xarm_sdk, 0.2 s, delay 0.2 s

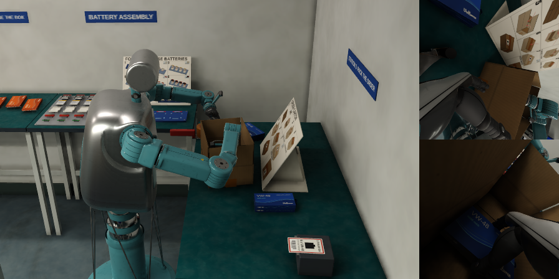R 470 27 36, -1 -21 -98, 4 98 -21, 82, tips 16 1 125, 20 100 126, 5 96 127. L 467 282 143, -26 -94 20, -38 29 88, 96, tips 15 12 123, 22 -106 124, 5 -107 126. Base. Camera 117 -1711 1066, 14 88 -45, 99 -17 -1
right.set_servo_cartesian([470.1, 27.4, 36.1, -168.0, 0.0, 177.5])
right.set_gripper_position(730)
right.move_thumb(15.7, 0.7, 125.1)
right.move_index(20.2, 100.0, 125.7)
right.move_middle(4.9, 96.4, 126.8)
left.set_servo_cartesian([466.6, 282.5, 142.7, 77.2, -25.9, -9.7])
left.set_gripper_position(850)
left.move_thumb(15.3, 12.4, 122.9)
left.move_index(21.5, -105.8, 124.2)
left.move_middle(4.5, -106.7, 125.5)
base.move(0.0, 0.0, 0.0)

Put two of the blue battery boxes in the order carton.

right.set_servo_cartesian([470.0, 27.6, 35.5, -168.1, 0.0, 177.5])
right.set_gripper_position(596)
right.move_thumb(15.7, 16.7, 126.1)
right.move_index(20.2, 87.0, 127.7)
right.move_middle(4.9, 92.4, 126.8)
left.set_servo_cartesian([480.6, 290.6, 144.1, 83.6, -27.7, -14.2])
left.move_thumb(15.2, 12.5, 122.8)
left.move_index(21.6, -105.9, 124.4)
left.move_middle(4.4, -107.0, 125.5)
